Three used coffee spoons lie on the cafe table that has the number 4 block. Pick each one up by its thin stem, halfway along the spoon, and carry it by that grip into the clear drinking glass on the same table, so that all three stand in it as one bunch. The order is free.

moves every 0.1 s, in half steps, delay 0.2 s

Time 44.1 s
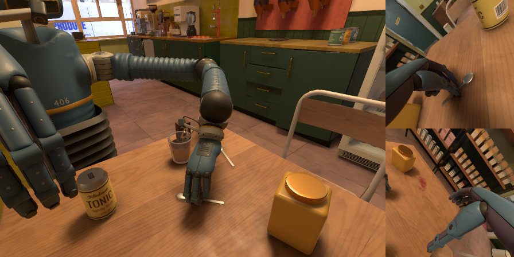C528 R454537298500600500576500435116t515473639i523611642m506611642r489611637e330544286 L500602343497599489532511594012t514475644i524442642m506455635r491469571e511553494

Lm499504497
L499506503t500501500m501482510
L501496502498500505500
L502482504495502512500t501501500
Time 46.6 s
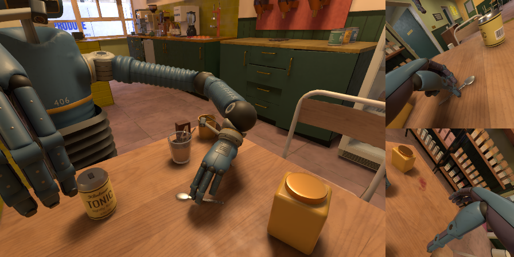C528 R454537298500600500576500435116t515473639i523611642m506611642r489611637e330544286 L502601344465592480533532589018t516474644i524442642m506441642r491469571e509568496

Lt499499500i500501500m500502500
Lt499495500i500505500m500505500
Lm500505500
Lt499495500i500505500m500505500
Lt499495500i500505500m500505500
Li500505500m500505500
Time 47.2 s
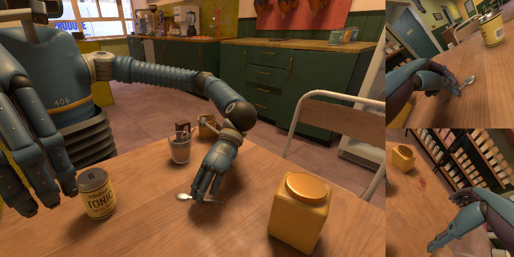C528 R455537298500600500576500435116t515473639i523611642m506611642r489611637e330544286 L502601344466592480533531589012t516473644i524446642m506446642r491469571e509568496

Lt499495500i500505500m500505500
Lt499495500i500505500m500505500
hold
Lt499498500i500500499m500502499
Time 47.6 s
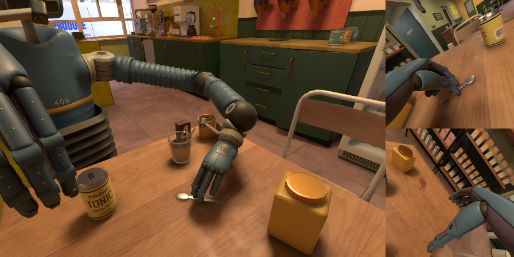C528 R455537298500600500576500435116t515473639i523611642m506611642r489611637e330544286 L502601344465592480533531589004t516470644i524452642m506452642r491469571e509568496

Lt499494500i499501499m500503498r500500498
Lt499493500r500500496
Lt499492500m499504498
Lr500499496
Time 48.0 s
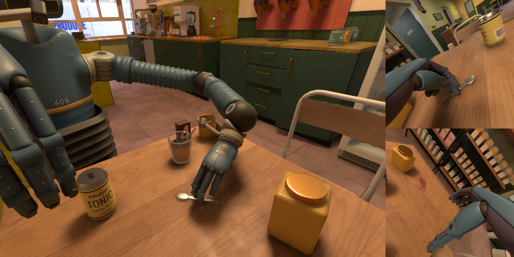C528 R454537298500600500576500435116t515473639i523611642m506611642r489611637e330544286 L502601344465592480533532589001t516470644i523454641m507453643r491469570e509568496

Lt500493500r500499496
hold
Li500501499m500504498r500499497
hold
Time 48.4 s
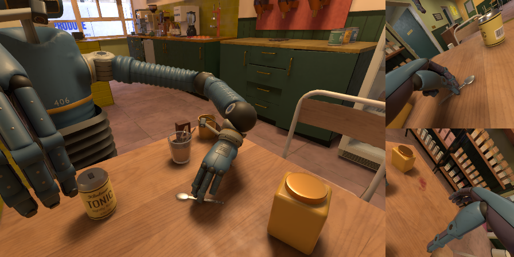C528 R454537298500600500576500435116t515473639i523611642m506611642r489611637e330544286 L502601344465592480533532589000t515469644i523455641m506453643r491468564e509569496

Lr500499497
L496506502
L497504504
L497500504e496508475
L497498504
L496494502
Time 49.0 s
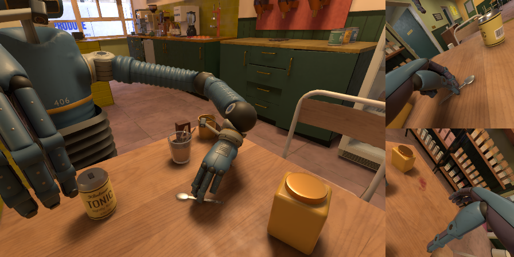C528 R455537298500600500576500435116t515473639i523611642m506611642r489611637e330544286 L502601344465592480533532589000t515468644i523455641m506452643r491466560e509569497

L498488501t500495500i500501500m500504498r500499500
L499480503t499497499i500500501r500500501
L499474503t499497500r500500502
L498470501i500501500r500501503
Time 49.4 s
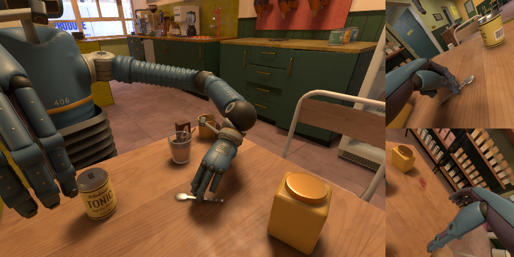C528 R455537298500600500576500435116t515473639i523611642m506611642r489611637e330544286 L501600344465592480533532589000t516468644i523455641m506452643r491466560e510567497

L498478501t500497500i500502499m500502500
hold
Lt500496499i499502499m500502499
Lt500495500r500500499
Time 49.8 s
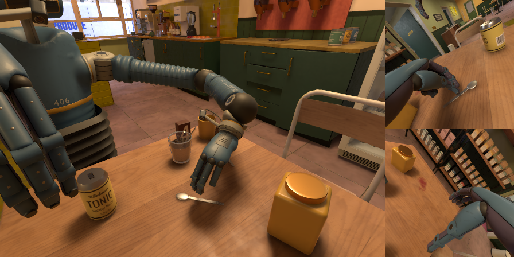C528 R454537298500600500576500435116t515473639i523611642m506611642r489611637e330544286 L501595344465592480533532589000t515466644i524455642m506455642r491467563e510565497

L498500501501500497500i499502499
L496504500502498490500t500499500i500499500m500498500r500500501
L493506499503494480500t500505500i501492500m500491500r500501505
L490508498507490474500t500509500i502488500m500487500r500501507e501472481
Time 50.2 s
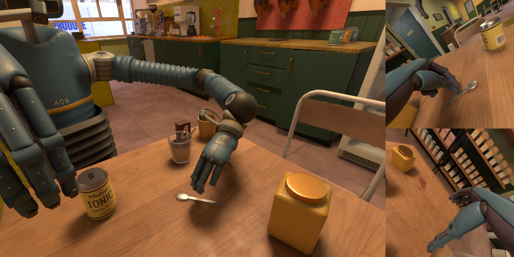C528 R455537298500600500576500435116t515473639i523611642m506611642r489611637e330544286 L502595344467592480533531589000t515465644i523455642m506456642r491467562e510565497

L490506498506490469500t500509501i500490501r500501506e502464474
L490508498506492472500e500472470
L492508498506492477500t500502500i499498500
L495506498501494486500
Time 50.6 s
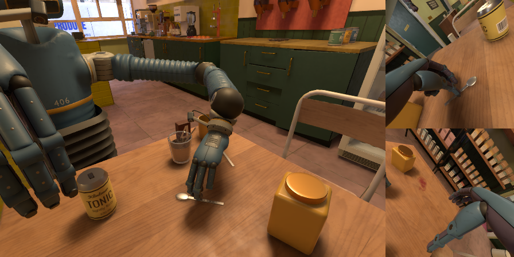C528 R454537298500600500576500435116t515473639i523611642m506611642r489611637e330544286 L501597344486598483533521592016t515474645i524443642m506443642r491468570e511557498

hold
hold
hold
L496508502
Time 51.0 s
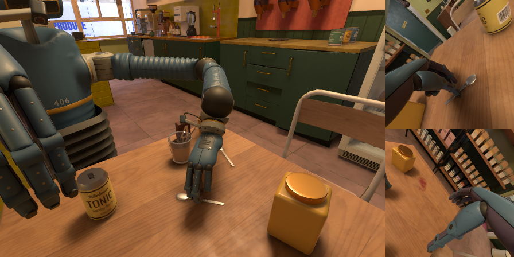C528 R455537298500600500576500435116t515473639i523611642m506611642r489611637e330544286 L501598343495599484531517594018t515475644i524442642m506442642r491468570e511552498

L496518502502502499500
L496520502
L498516501500500500500
L498512501
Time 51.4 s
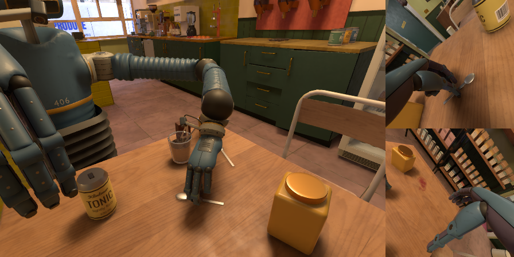C528 R454537298500600500576500435116t515473639i523611642m506611642r489611637e330544286 L501601343495599484532516593018t515475644i524442642m506442642r491468570e511553497

L499510503
hold
hold
hold
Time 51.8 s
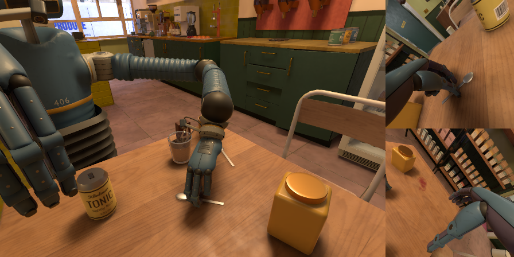C528 R454537298500600500576500435116t515473639i523611642m506611642r489611637e330544286 L501602343495599484532516593017t515474644i524442642m506442642r491468570e511554497

Lt500502500
Lt500498500i500501500m500501500
Lt500495499i500505500m500504500
hold
Lt500495499i500505500m500504500
Lt500495499i500505500m500504500
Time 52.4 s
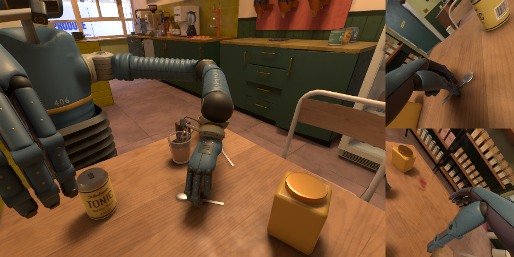C528 R454537298500600500576500435116t515473639i523611642m506611642r489611637e330544286 L501602344495599485532516593013t515473644i524445642m506445642r491468570e511554497

Lt500495499i500505500m500504500
Lt500495499i500501500m500504500
Lt499500500i500499500m500504500
Lm500505500
Lt500496500i499503499m500501499
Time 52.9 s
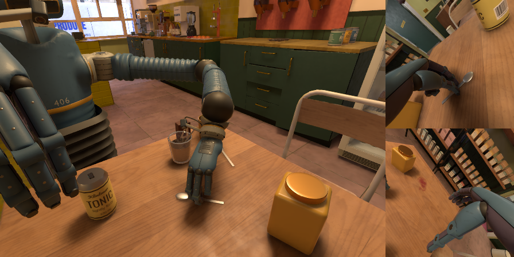C528 R455537298500600500576500435116t515473639i523611642m506611642r489611637e330544286 L501602344495599485532516593004t515469644i524450643m506450642r491468570e511554497

Lt501491500i499505499m500501499r500500496
hold
Li500502499r500500496
Lr500499496
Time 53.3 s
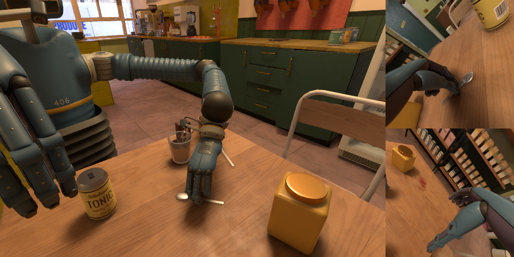C528 R454537298500600500576500435116t515473639i523611642m506611642r489611637e330544286 L501602344495599484532516593004t515470644i523451642m507452642r491468569e511554497

hold
Lr500499497
Lr500499497
L497508499501500502500
